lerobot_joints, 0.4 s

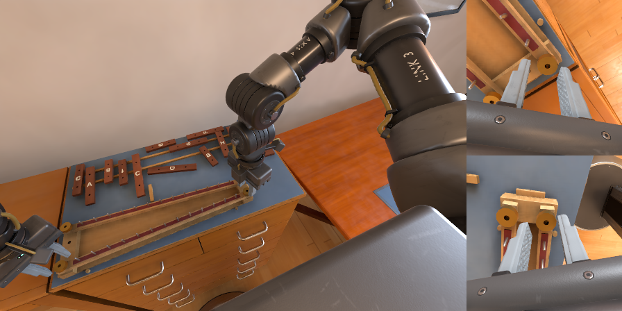R joints 111 23 -124 132 -59 -1 84, 392 -184 1023, 0 0 -100, -94 -33 0, 33. L joints 106 46 -116 136 -72 -2 -144, 381 294 1023, 0 0 -100, -63 78 0, 33. Torso joints 830. Base. Camera 122 -30 1522, 60 -25 -76, -39 -92 0
{"right_j1.pos": 111.4, "right_j2.pos": 22.9, "right_j3.pos": -123.5, "right_j4.pos": 132.2, "right_j5.pos": -58.7, "right_j6.pos": -1.0, "right_j7.pos": 83.9, "right_grip.pos": 30, "left_j1.pos": 106.1, "left_j2.pos": 46.3, "left_j3.pos": -115.6, "left_j4.pos": 136.3, "left_j5.pos": -72.5, "left_j6.pos": -2.3, "left_j7.pos": -143.6, "left_grip.pos": 30, "t1.pos": 829.8, "forward.pos": 0.0, "left.pos": 0.0, "turn_left.pos": 0.0}

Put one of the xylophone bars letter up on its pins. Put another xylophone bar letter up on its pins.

{"right_j1.pos": 112.9, "right_j2.pos": 19.3, "right_j3.pos": -124.3, "right_j4.pos": 115.8, "right_j5.pos": -57.2, "right_j6.pos": 6.3, "right_j7.pos": 37.9, "right_grip.pos": 30, "left_j1.pos": 106.3, "left_j2.pos": 39.2, "left_j3.pos": -114.3, "left_j4.pos": 120.0, "left_j5.pos": -71.9, "left_j6.pos": 3.8, "left_j7.pos": -113.0, "left_grip.pos": 30, "t1.pos": 830.1, "forward.pos": 0.0, "left.pos": 0.0, "turn_left.pos": 0.0}
